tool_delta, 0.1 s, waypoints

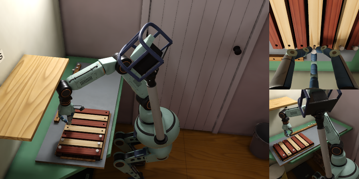R -315 1152 1024, 0 100 1, -55 0 -83, 11, tips 0 -15 146, 12 7 146, -10 6 146. Base. Camera 1262, 4 65 76, 100 -6 0

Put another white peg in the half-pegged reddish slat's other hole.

R515545502500501500489t500513494i484490490m514492491 B500500500
